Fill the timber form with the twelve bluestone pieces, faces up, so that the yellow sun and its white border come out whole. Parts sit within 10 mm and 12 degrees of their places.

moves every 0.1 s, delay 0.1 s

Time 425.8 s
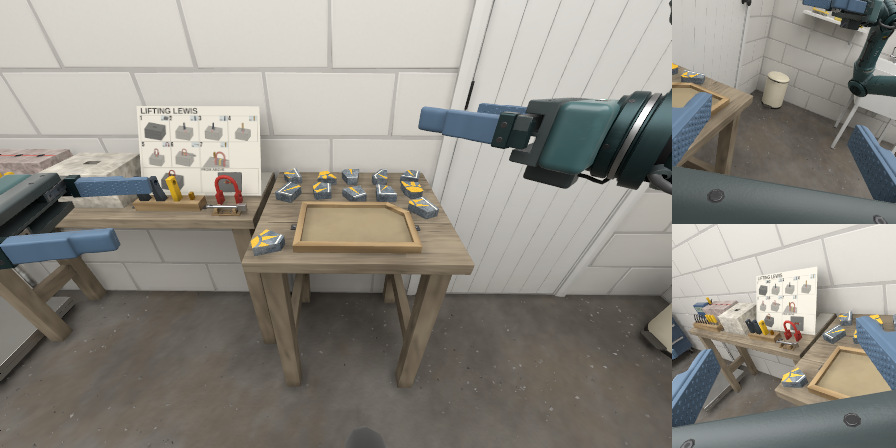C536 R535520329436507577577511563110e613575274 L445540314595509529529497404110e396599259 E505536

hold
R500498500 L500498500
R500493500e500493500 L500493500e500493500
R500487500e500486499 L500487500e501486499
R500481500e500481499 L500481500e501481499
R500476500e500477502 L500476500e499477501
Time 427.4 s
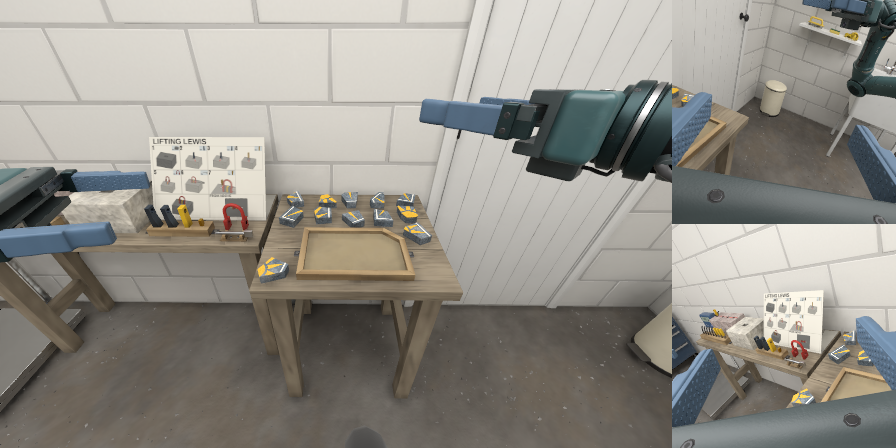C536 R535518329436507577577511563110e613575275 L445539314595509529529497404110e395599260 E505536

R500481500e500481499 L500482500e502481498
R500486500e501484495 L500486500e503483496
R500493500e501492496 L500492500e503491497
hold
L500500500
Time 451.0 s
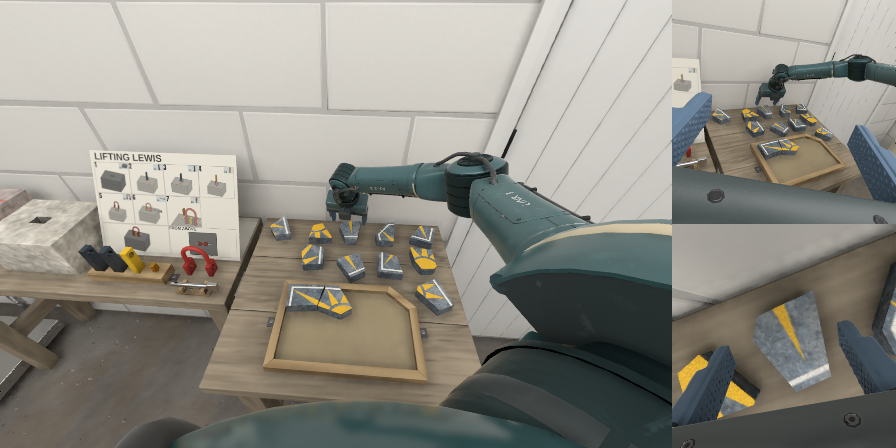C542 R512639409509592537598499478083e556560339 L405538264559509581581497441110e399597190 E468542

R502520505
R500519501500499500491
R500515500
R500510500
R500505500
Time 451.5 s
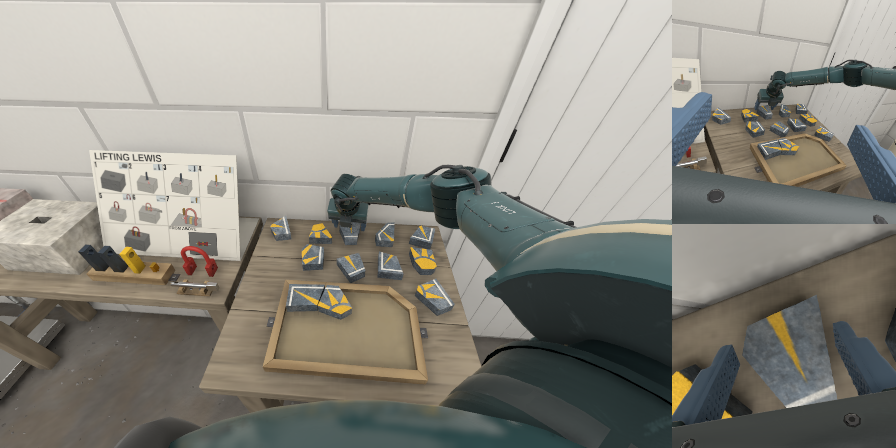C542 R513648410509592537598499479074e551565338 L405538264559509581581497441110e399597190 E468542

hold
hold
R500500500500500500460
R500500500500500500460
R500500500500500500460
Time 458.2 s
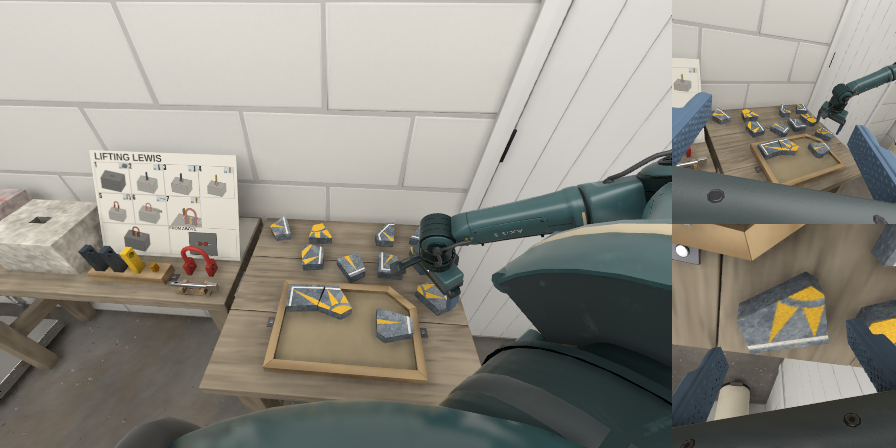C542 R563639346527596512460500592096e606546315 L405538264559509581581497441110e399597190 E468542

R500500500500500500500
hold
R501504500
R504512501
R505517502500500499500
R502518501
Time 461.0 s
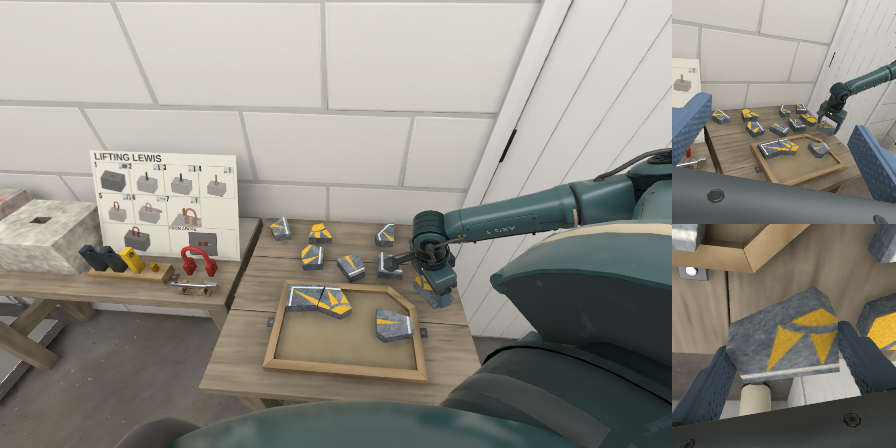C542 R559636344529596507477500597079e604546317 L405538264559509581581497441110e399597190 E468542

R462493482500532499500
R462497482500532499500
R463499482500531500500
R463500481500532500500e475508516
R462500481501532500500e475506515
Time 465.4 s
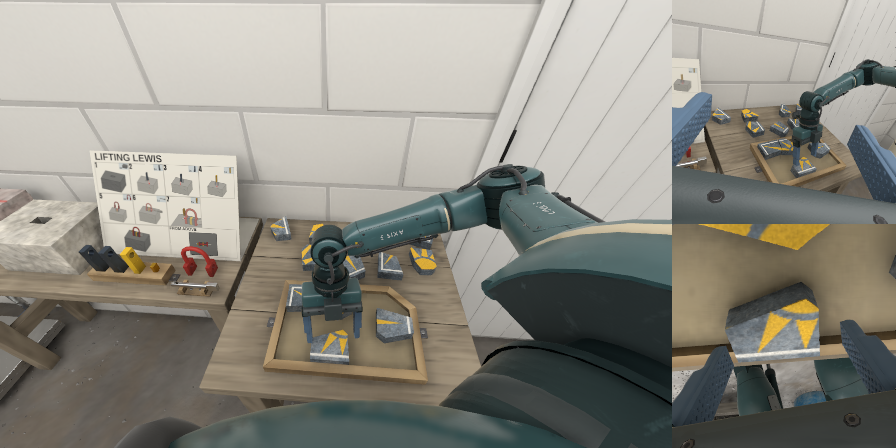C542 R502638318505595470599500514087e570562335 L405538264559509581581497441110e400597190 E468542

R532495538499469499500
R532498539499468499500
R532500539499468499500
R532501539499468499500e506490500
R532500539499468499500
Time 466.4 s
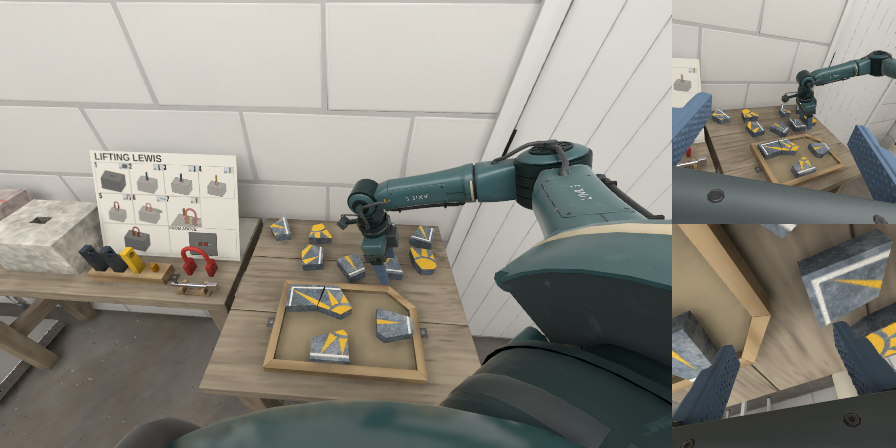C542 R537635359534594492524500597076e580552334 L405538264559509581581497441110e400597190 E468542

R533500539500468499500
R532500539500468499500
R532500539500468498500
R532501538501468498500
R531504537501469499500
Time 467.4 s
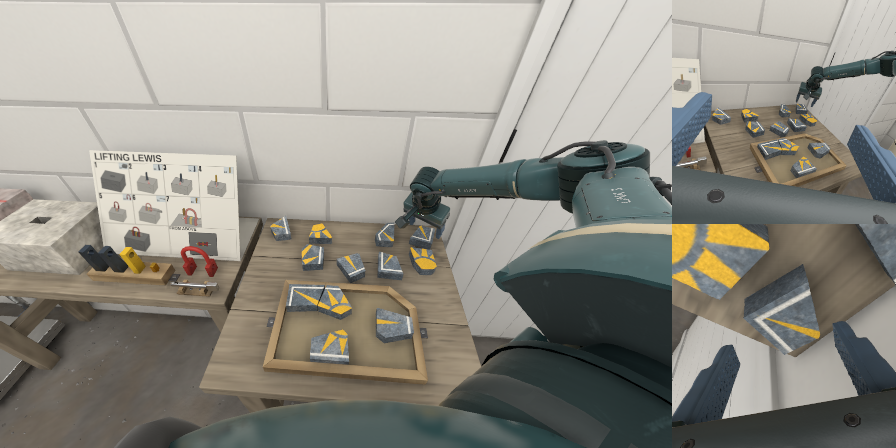C542 R570638399525592529424501565076e591550328 L405538264559509581581497441110e399597190 E468542

hold
hold
R499500499
R500505501
R502513504500501499500
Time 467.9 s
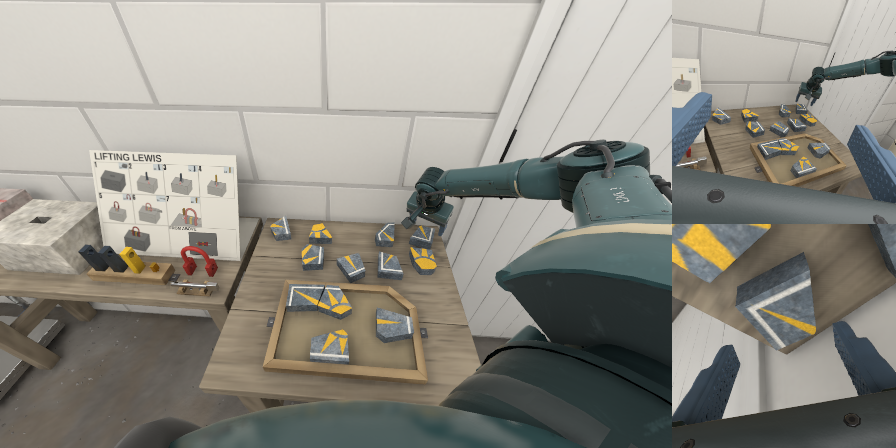C542 R571639401524592531421500561076e591550328 L405538264559509581581497441110e399597190 E468542

R503518504
R502519502
R500516500500500500491
R500512500
R500507500
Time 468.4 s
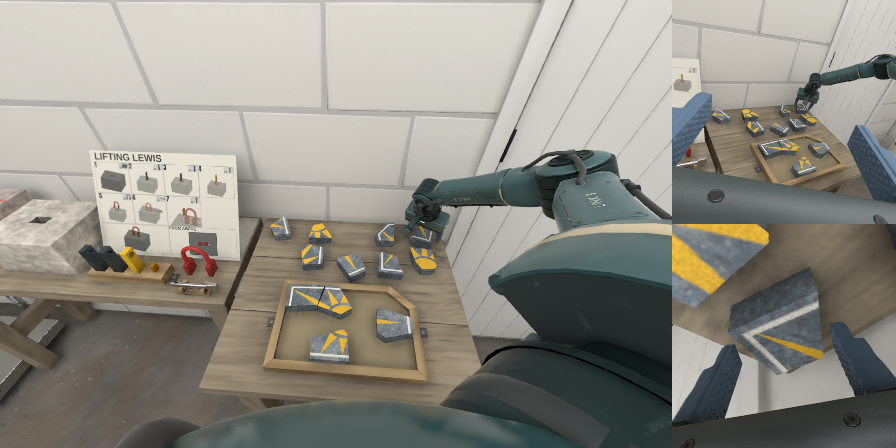C542 R572648402525592531421501562068e586554330 L405538264559509581581497441110e399597190 E468542

R500503500
hold
hold
R500500500500500501460
R500500500500500501460
R500500500500500500460
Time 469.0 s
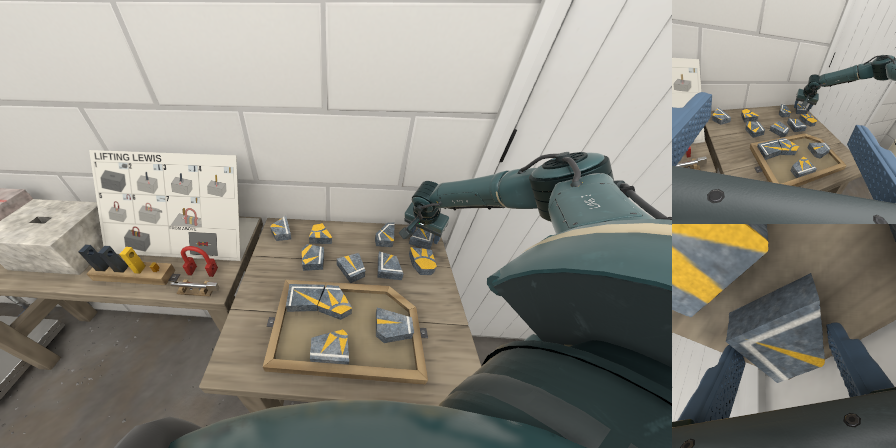C542 R572649402524592531421500562067e585555330 L405538264559509581581497441110e399597190 E468542

R500500500500500500460
R500500500500500500490
R500500500500500500490
R500500500500500500490
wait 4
R500488500
R499476498500501500500
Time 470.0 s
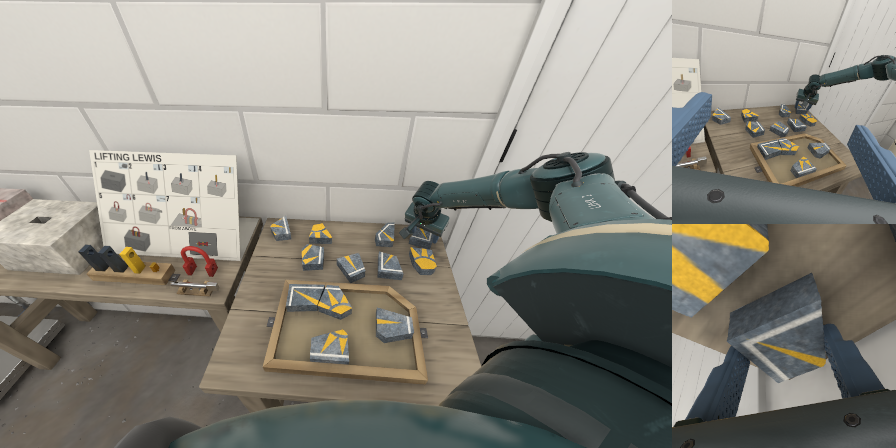C542 R572649402524592531421500562059e586555330 L405538264559509581581497441110e399597190 E468542

R491468492500504500500
R482467484500507500500
R472474475500510500500
R466486468500513500500
R462494465500515500500
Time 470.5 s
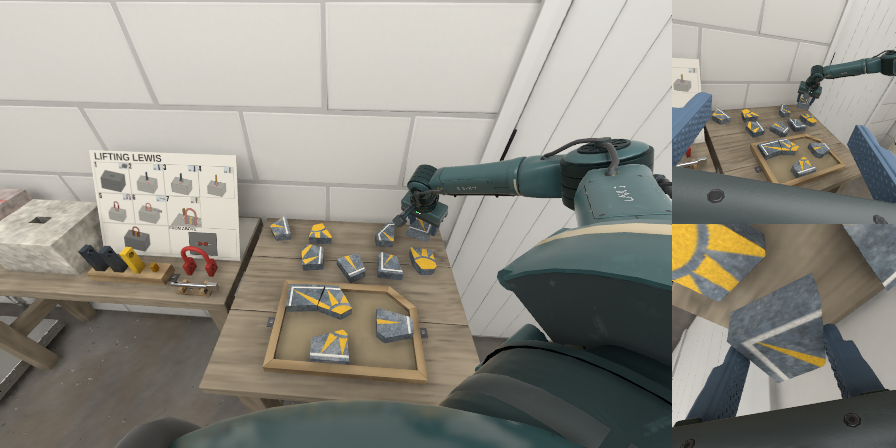C542 R565635395527592528428500569059e591549328 L405538264559509581581497441110e399597190 E468542

R461498464500515500500
R461500463500515500500e482501511
R461500463500515500500
R461499464500515500500
R462499464500515500500
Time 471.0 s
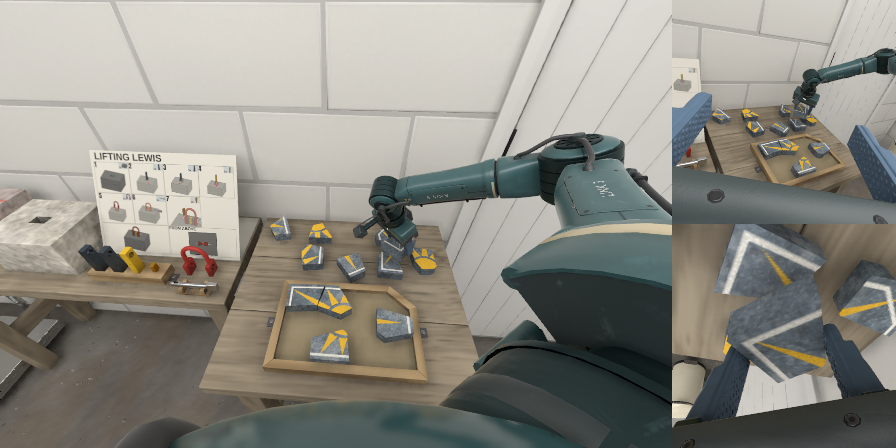C542 R544634375534592520450500586059e584549332 L405538264559509581581497441110e399597190 E468542

R462499464500515500500
R461500463500515500500
R461500463500515500500
R461499464500515500500
R461499464500515500500
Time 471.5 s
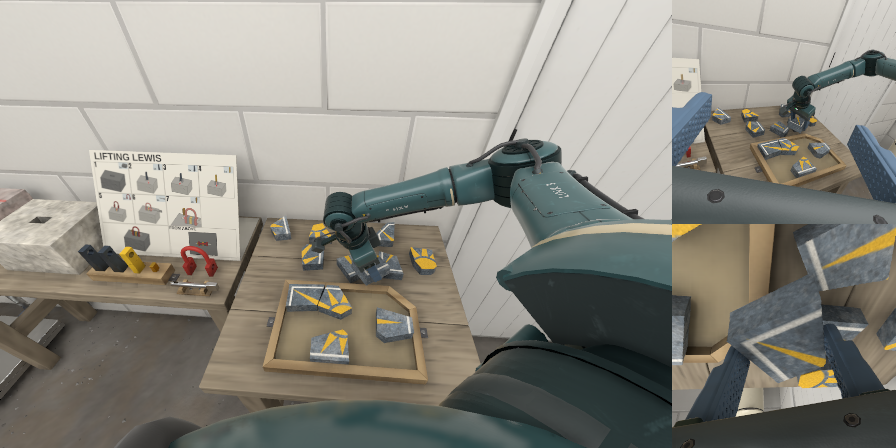C542 R523634355538592510476500597059e570554337 L405538264559509581581497441110e399597190 E468542

R462499464500515500500
R462500464500515501500e466508503
R461500463500515501500
R461499464500515500500
R461500464500515500500
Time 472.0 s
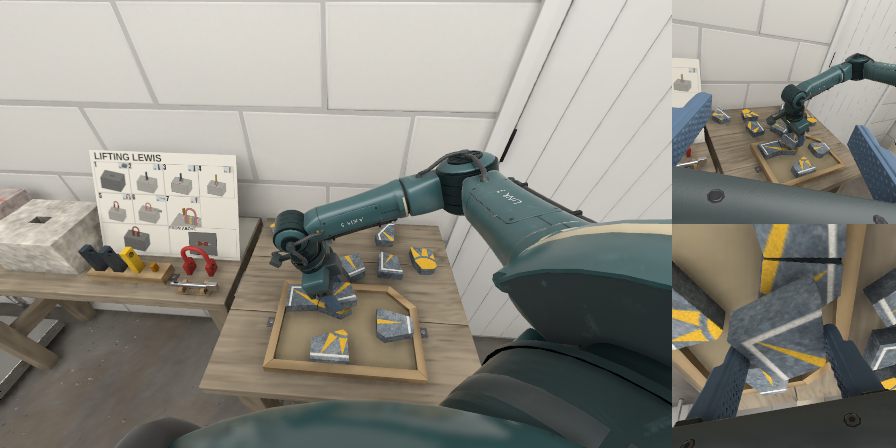C542 R501634335539592499504500600059e551559339 L405538264559509581581497441110e399597190 E468542

R462503465500515500500
R466506467500514500500
R472506474500511501500
R479505480500508501500
R489503490500504500500
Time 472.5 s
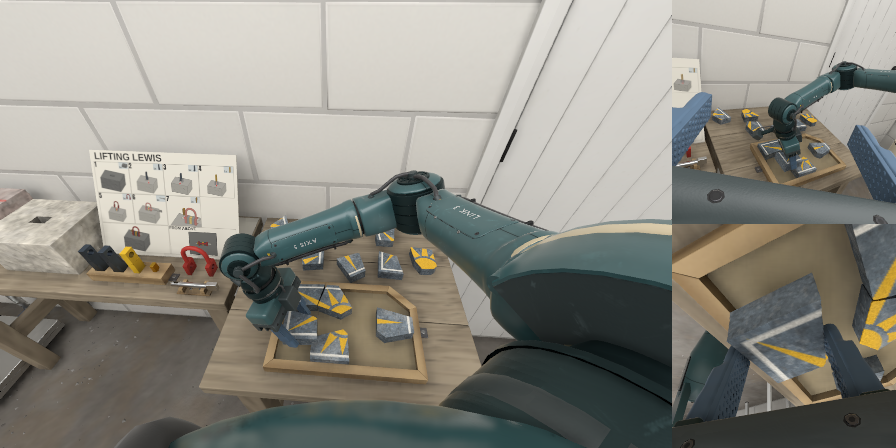C542 R482636317537592488530500595059e533566336 L405538264559509581581497441110e399597190 E468542

R497501497
hold
hold
hold
R500501501
R500503501
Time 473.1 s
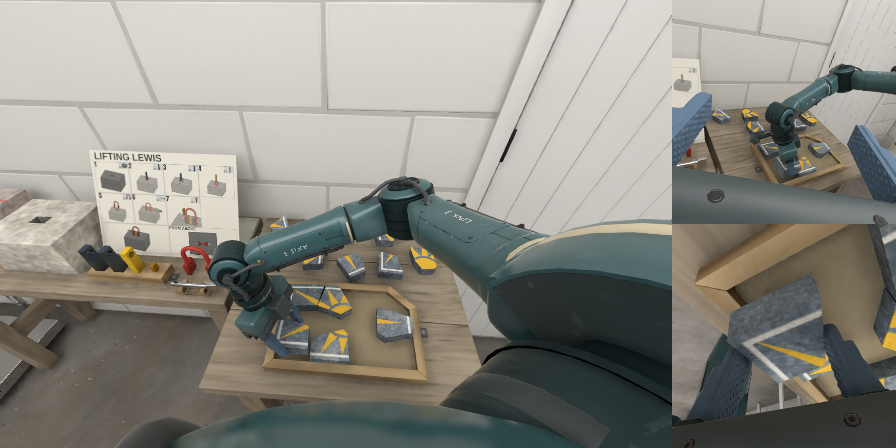C542 R479637315537592487534500594059e530568335 L405538264559509581581497441110e399597190 E468542

R500505501
R499508500
R499513500
R499516500
R498513498
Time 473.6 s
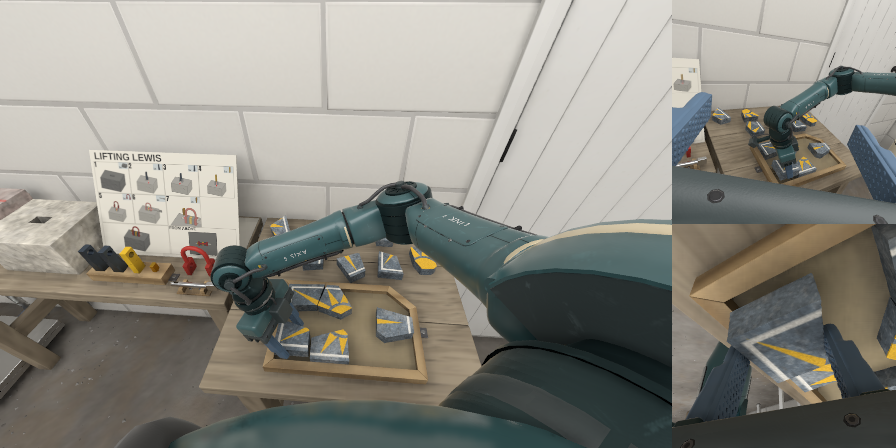C542 R479641315537592487533500594059e530570334 L405538264559509581581497441110e399597190 E468542

R496509496501500501500
R496505497
R498503499
hold
R499500500
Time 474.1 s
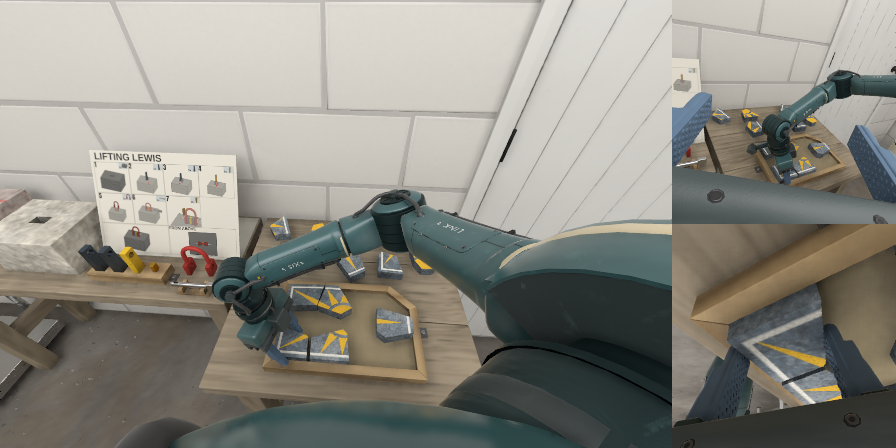C542 R478646314537592488533499594059e528572332 L405538264559509581581497441110e399597190 E468542

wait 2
R499501500500500500510
R499501500500500500509
hold
R500500500
R501493500
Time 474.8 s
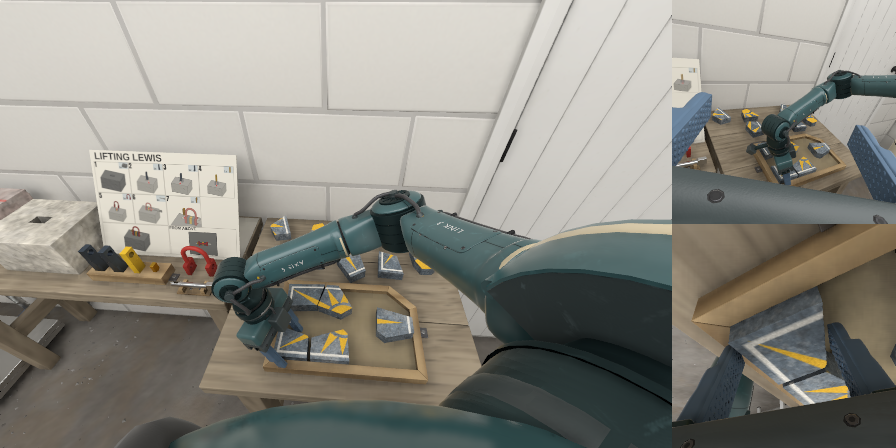C542 R478647314537592487533500594068e528572332 L405538264559509581581497441110e399597190 E468542

R502482501500500501500
R509475508501500503500
R521475519502501506500
R531481528503501510517
R537490533504501512500
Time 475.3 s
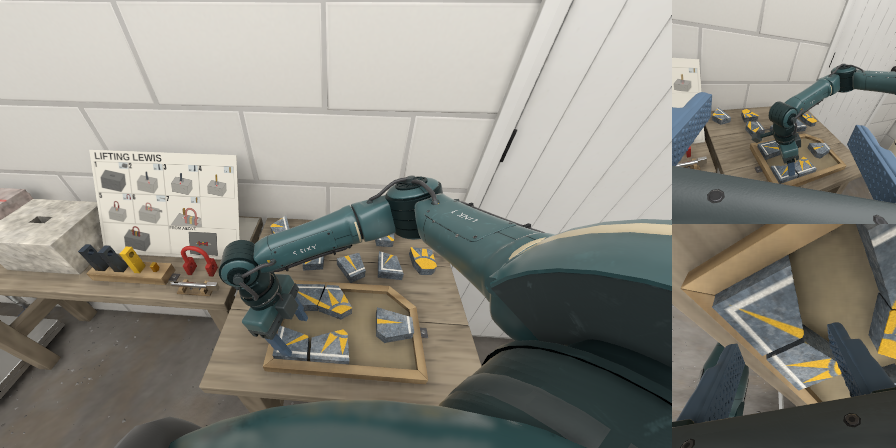C542 R483637318532594489534500594068e537567336 L405538264559509581581497441110e399597190 E468542

R539496535504500512500
R539499536504500512500
R539500536504501512500
R540500536505501512500
R539500536505500512500
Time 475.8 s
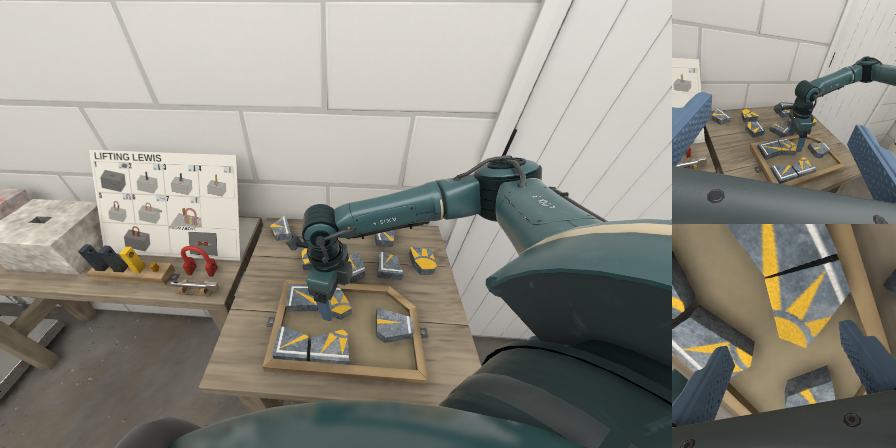C542 R504634337509600496535500594085e571559336 L405538264559509581581497441110e399597190 E468542

R540501536505500512500
R540501536505501512500
R539501536504501513500
R538504535504501512500
R537507534505501511500
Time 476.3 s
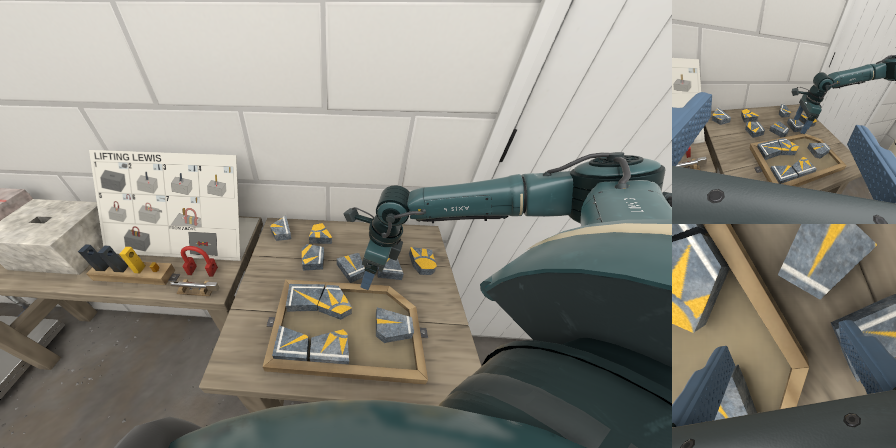C542 R525635357485599505536500593085e596552324 L405538264559509581581497441110e399597190 E468542

R532510529504500510500
R525510523503500508500
R516507515503500505500
R507503506
R502501501
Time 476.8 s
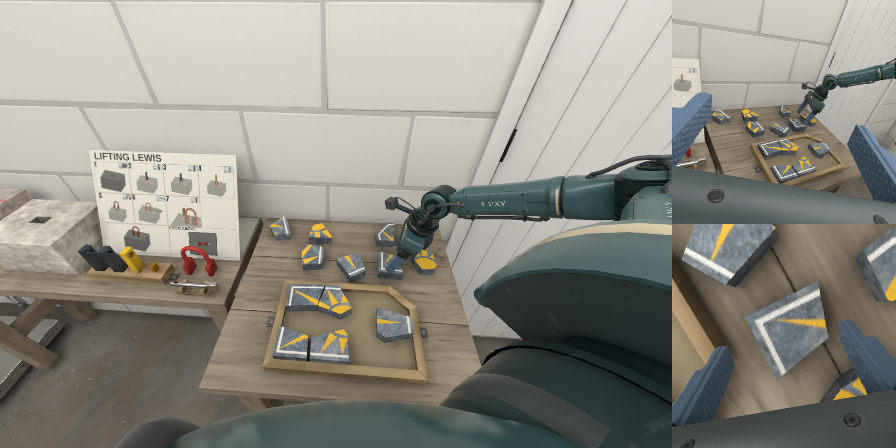C542 R541639371469594512537500593085e603550318 L405538264559509581581497441110e399597190 E468542

hold
hold
R496508501499500500500
R493516501e490505509
R495519501
R498517501500501500491
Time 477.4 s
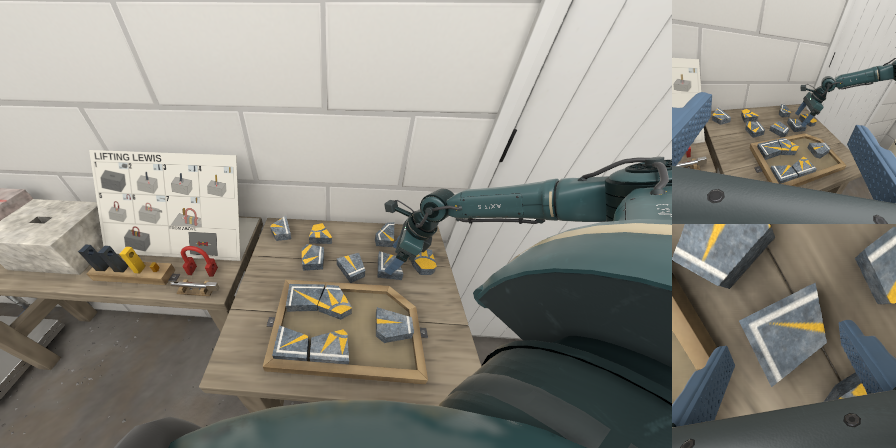C542 R540643372469594512536500593085e601551319 L405538264559509581581497441110e399597190 E468542

R500515499
R500511500
hold
hold
R500500500500500500460
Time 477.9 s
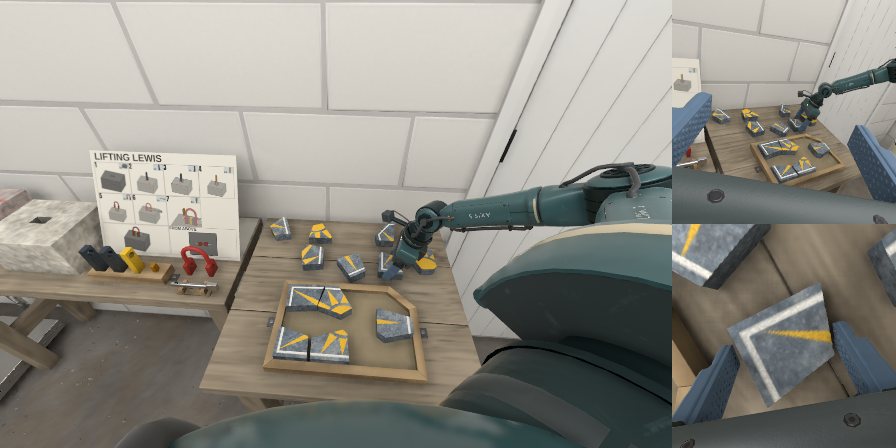C542 R540650372469594512537500593076e598554321 L405538264559509581581497441110e400597190 E468542

R500500500500500500460
R500500500500500500460
R500500500500500500490
R500500500500500500490
R500500500500500500490
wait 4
R500489500
R500478498500499500500
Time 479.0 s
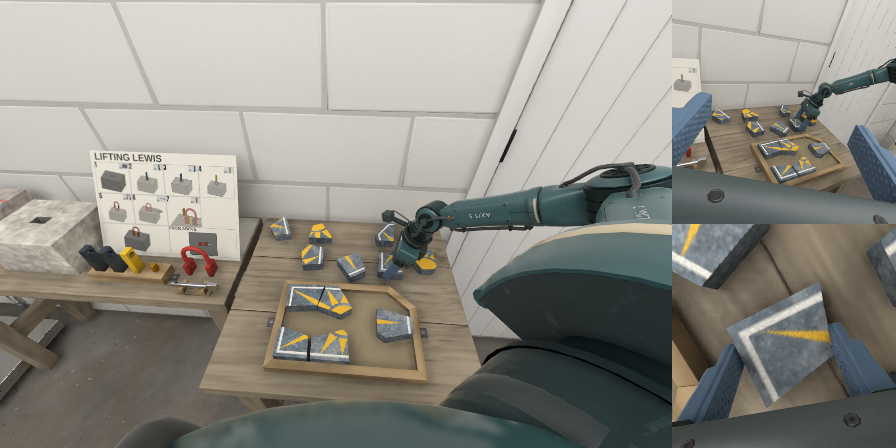C542 R540650372469594512537500593069e598554321 L405538264559509581581497441110e400597190 E468542

R499469491501492501500
R499468480500485500500
R498475471500478500500
R497484464500472500500
R497493461500469500500
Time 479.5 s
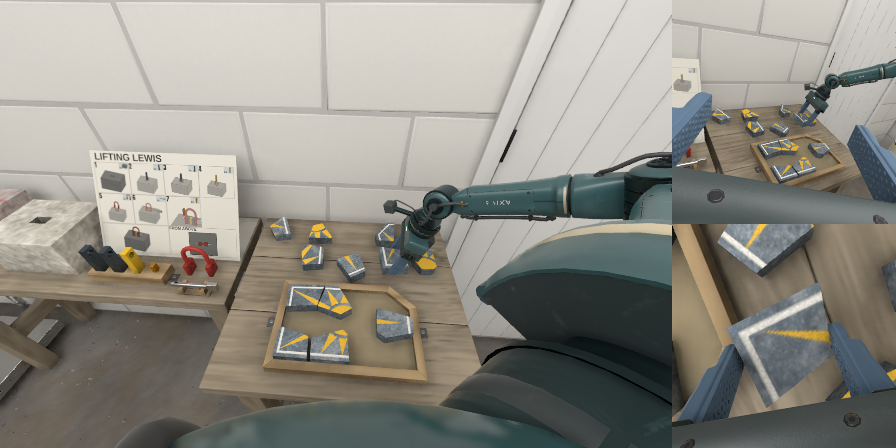C542 R539636364468594506517500599069e605548316 L405538264559509581581497441110e399597190 E468542

R497497460499469500500
R498499460499470500500
R498499460500469500500
R498499461500469500500
R497500460499470500500
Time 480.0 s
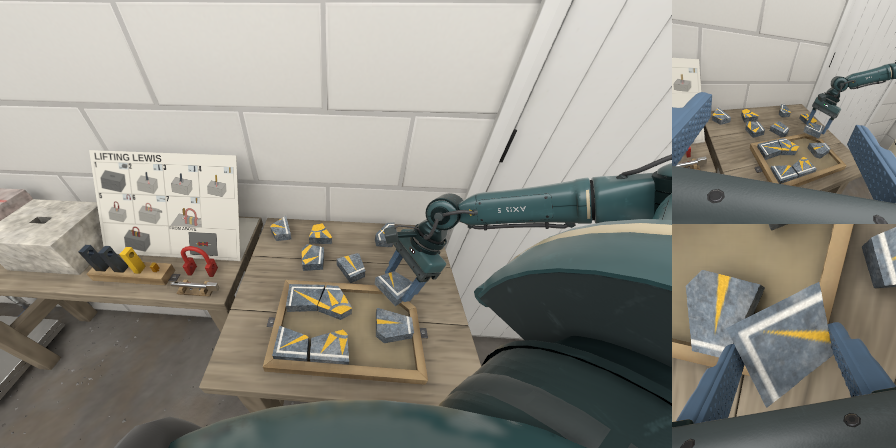C542 R538634342470595487460500591068e608545312 L405538264559509581581497441110e399597190 E468542

R497501460499470500500
R497502461500470501500
R498503463500471501500
R498504465500473500500
R498504472500478500500
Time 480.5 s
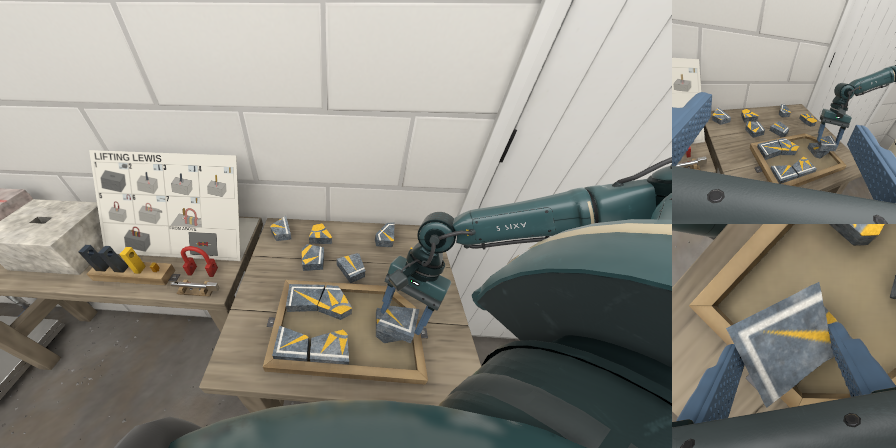C542 R536635321482594473416500555068e607547313 L405538264559509581581497441110e399597190 E468542

R499504479500484500500
R500502488499492500500
hold
R500499500500500500500
R499499501
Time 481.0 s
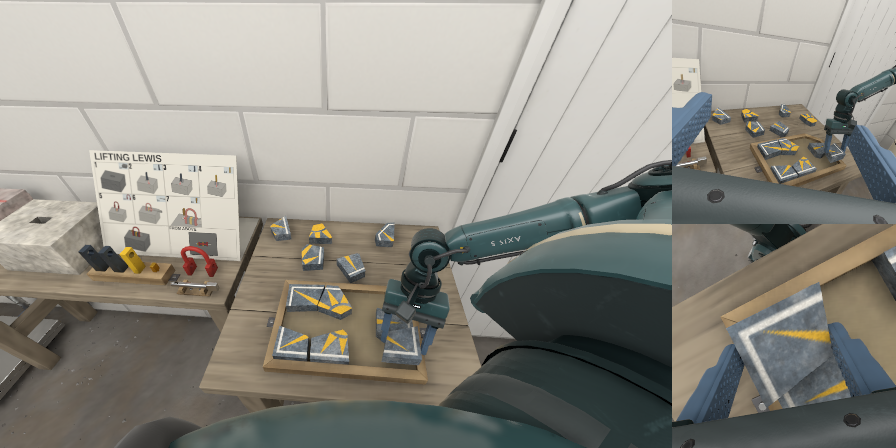C542 R536637311489594468405500532068e606549315 L405538264559509581581497441110e399597190 E468542

hold
hold
R499501501499500500500
R497502502
R498504501499500501500
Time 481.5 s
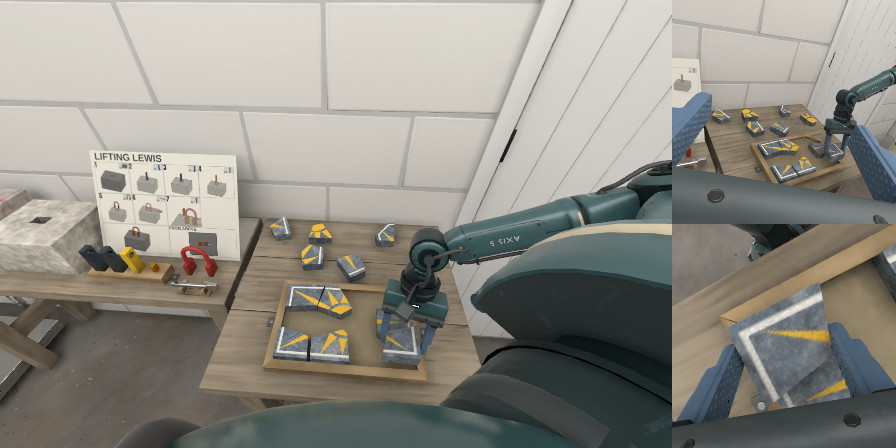C542 R535637312489594468405500532068e605549315 L405538264559509581581497441110e399597190 E468542

R499506500
R500507500
R500506500
hold
hold
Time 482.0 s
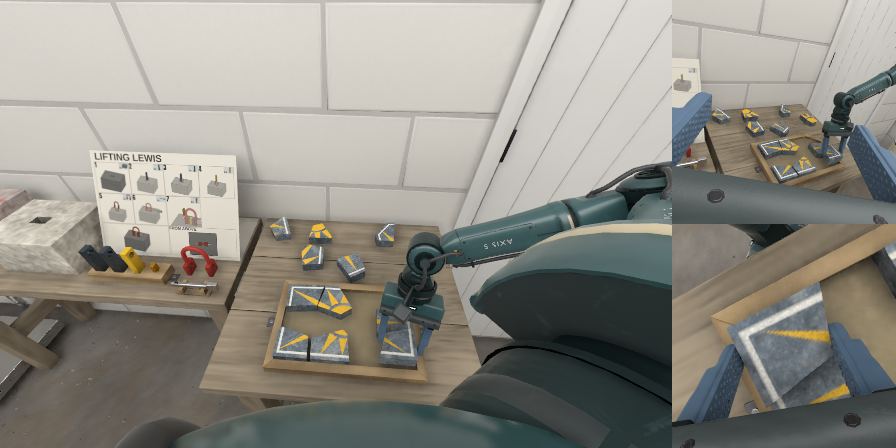C542 R535641312489594468405500532068e604551316 L405538264559509581581497441110e400597190 E468542

hold
R501505500
R503511499500500499500e497502503
R504512498500499499500e495503504
R503508499500498500500e498501502
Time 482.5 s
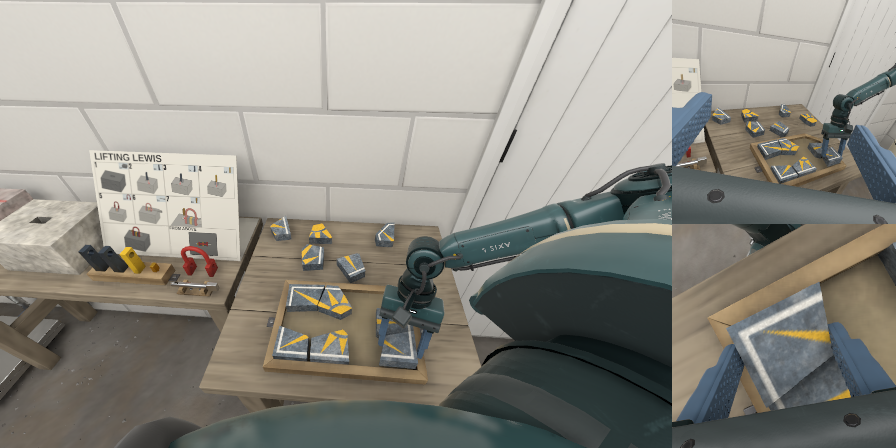C542 R536644311489594467405500532068e603552317 L405538264559509581581497441110e399597190 E468542

R502504499
R501503499
hold
hold
hold
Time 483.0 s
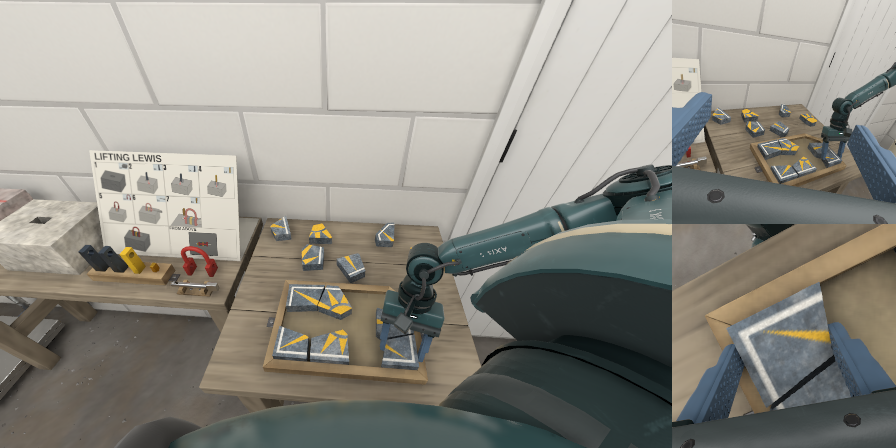C542 R536647311490594467405500531068e603553317 L405538264559509581581497441110e400597190 E468542

R500500499500499500510
R500500499500499500508
hold
hold
R500494501
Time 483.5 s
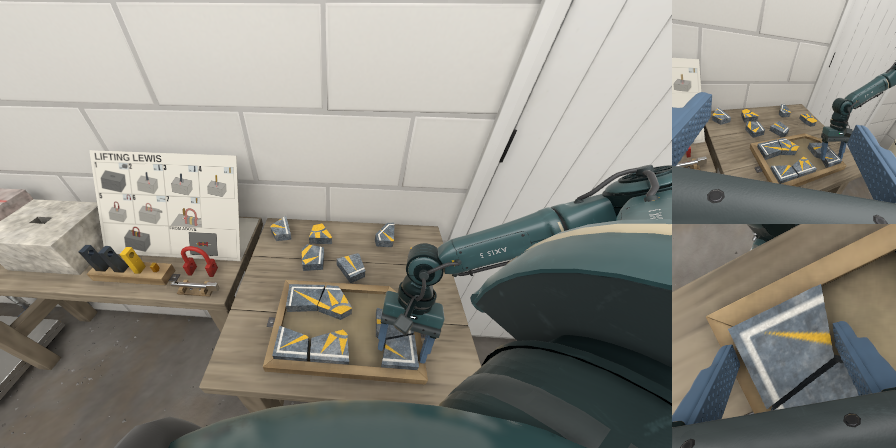C542 R536647311490594467405500530076e603553317 L405538264559509581581497441110e400597190 E468542

R500483502
R500476511502502499500
R501475526506504498500
R501481540509505497497
R501489550511507496497
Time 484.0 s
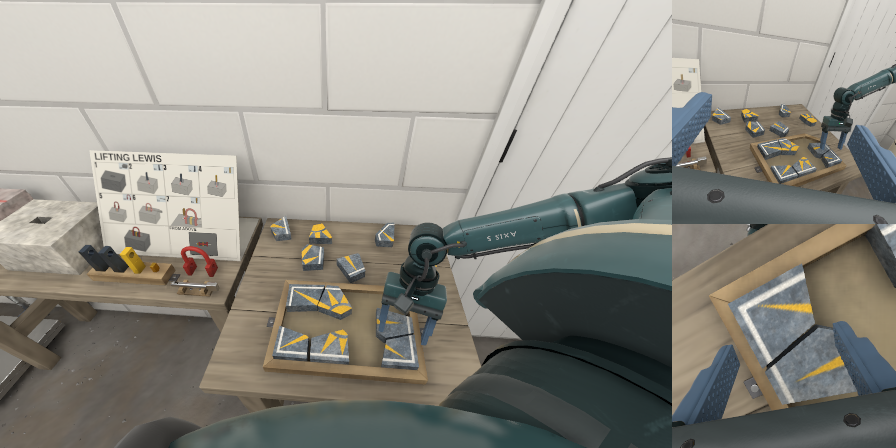C542 R537636319491596474406500533076e605549316 L405538264559509581581497441110e400597190 E468542

R500495554513507495500
R500498555513507494500
R501500556513507494500
R501500556513508494500
R501500555512508493500
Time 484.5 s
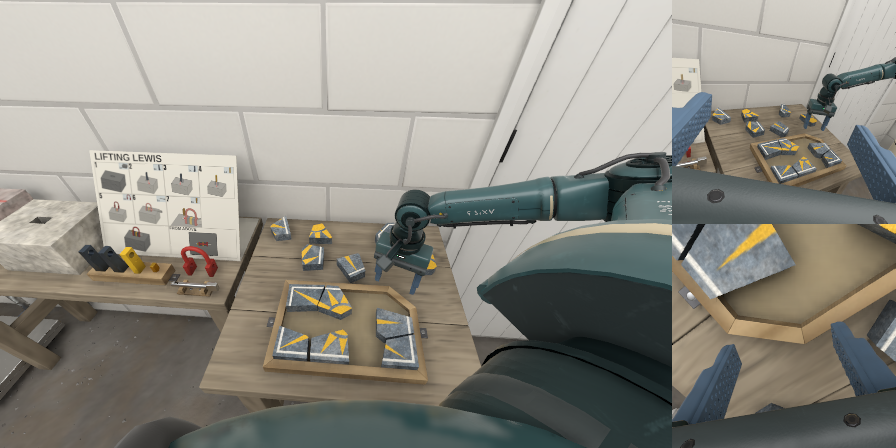C542 R537634349499600497411500546073e601550320 L405538264559509581581497441110e400597190 E468542

R501500554512507493500e478506517
R500500555512507493500e477504517
R501501555512507492500
R501504553511507492500
R501508550511506493500
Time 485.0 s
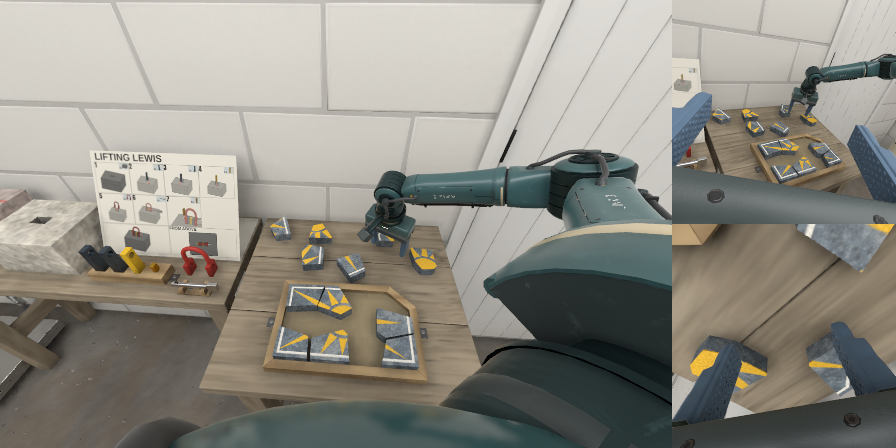C542 R538635379514597518419501558073e589554328 L405538264559509581581497442110e400597190 E468542

R500510543509505494500
R500510533507504495500
R500508520505503496500
R501504508
hold
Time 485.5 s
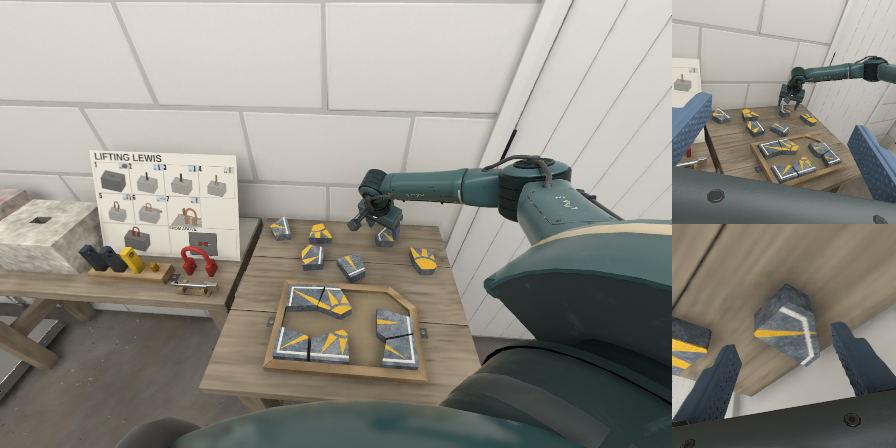C542 R538639396525593528424501565073e575559334 L405538264559509581581497442110e400597190 E468542

hold
R500501500
hold
hold
R503508502500499500503
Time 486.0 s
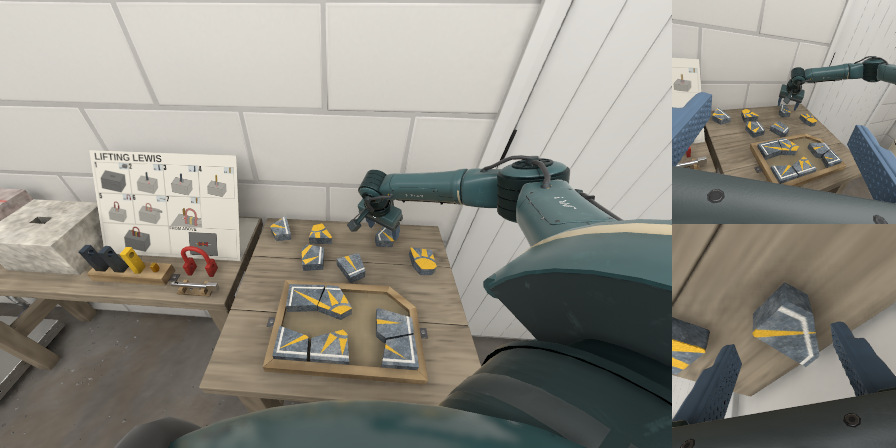C542 R538639397525593529424500565073e575559334 L405538264559509581581497441110e400597190 E468542

R505516505501498501500
R504519504
R501517502500499500490
R500514500
R500510500
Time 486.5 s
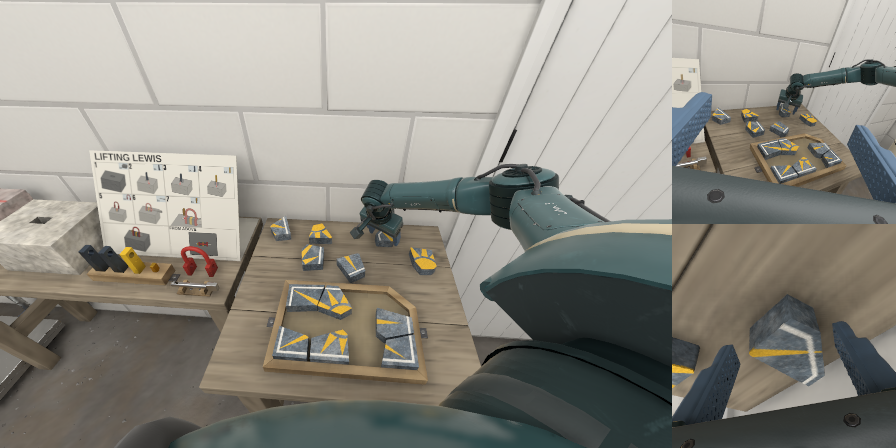C542 R540648398524593529422500563071e573562334 L405538264559509581581497441110e400597190 E468542

R500505500
hold
hold
R500500500500500500460
R500500500500500500460
R500500500500500500460
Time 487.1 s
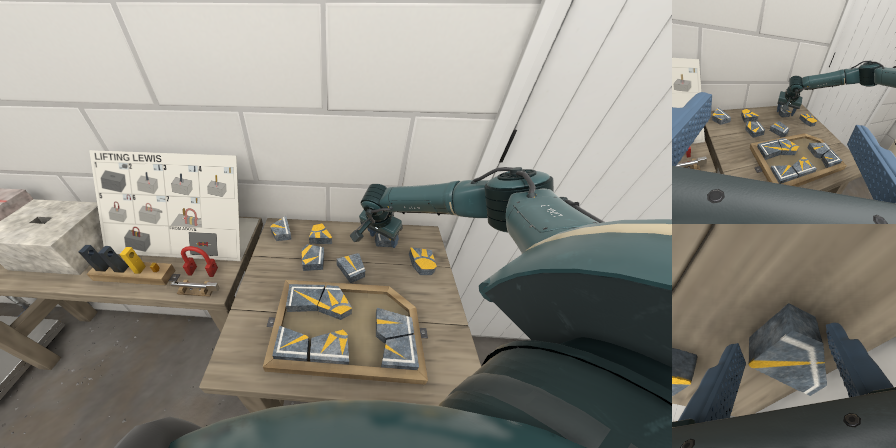C542 R540650398524593529423500563063e572564334 L405538264559509581581497441110e400597190 E468542

R500500500500500500490
R500500500500500500490
R500500500500500500490
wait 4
R500489500
R500477498500502500500
R498468491501509500500
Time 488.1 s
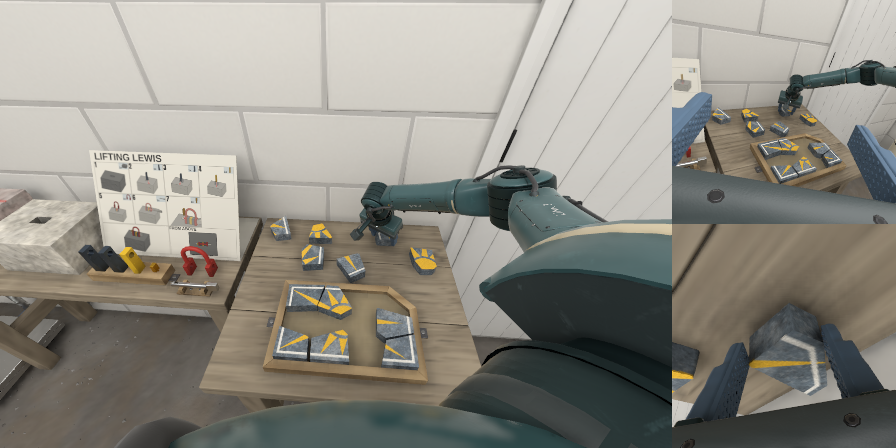C542 R540647398524593529423500563059e573563334 L405538264559509581581497441110e400597190 E468542

R496467481500517500500
R495475473500524500500
R494485467500530500500
R493493465500532500500
R493497464500532500500
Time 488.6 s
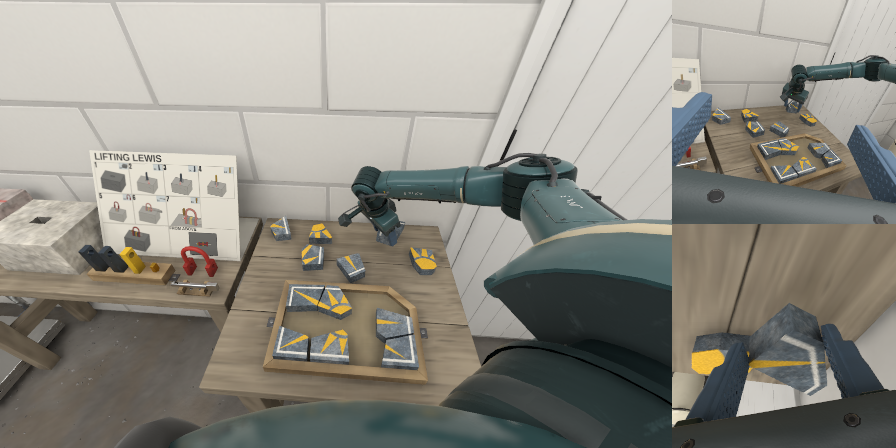C542 R537634385533593517455499589059e576558334 L405538264559509581581497441110e400597190 E468542

R493499464500532500500
R494500464500531499500
R494500465500531499500e499502500
R494500465500532500500
R494500465500532500500
